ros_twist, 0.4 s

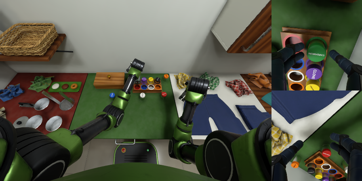R 461 -339 952, 10 0 -99, -76 64 -8, 59, tips 0 -39 146, 12 37 147, -12 37 147. L 663 -12 871, 0 0 -100, 100 1 0, 55, tips 0 37 145, 12 -35 146, -12 -35 146. Base. Head 0 57. Camera 103 -1 1565, 54 0 -84, 0 -100 0

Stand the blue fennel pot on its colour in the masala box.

right_twist: {linear: {x: 0.000, y: 0.000, z: 0.000}, angular: {x: 0.00, y: 0.00, z: 0.00}}
right_gripper: {position: 0.060}
right_thumb: {thumb_x: 0.000, thumb_y: 0.000, thumb_z: 0.000}
right_index: {index_x: 0.000, index_y: 0.000, index_z: 0.000}
right_middle: {middle_x: 0.000, middle_y: 0.000, middle_z: 0.000}
left_twist: {linear: {x: 0.000, y: 0.002, z: 0.074}, angular: {x: 0.00, y: 0.00, z: 0.00}}
left_gripper: {position: 0.055}
left_thumb: {thumb_x: 0.000, thumb_y: 0.000, thumb_z: 0.000}
left_index: {index_x: 0.000, index_y: 0.000, index_z: 0.000}
left_middle: {middle_x: 0.000, middle_y: 0.000, middle_z: 0.000}
cmd_vel: {linear: {x: 0.000, y: 0.000}, angular: {z: 0.000}}
head: {pan: 0.00, tilt: 0.00}
